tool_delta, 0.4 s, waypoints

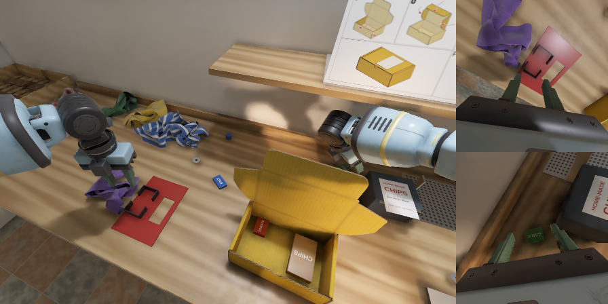R 408 506 457, 59 80 16, 29 -2 -96, 74. L -280 440 323, 0 100 0, 100 0 0, 43. Base. Head 0 46. Camera 571, 0 71 70, 100 0 0

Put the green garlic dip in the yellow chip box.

R473499534500500500500 L500500500 B500500500
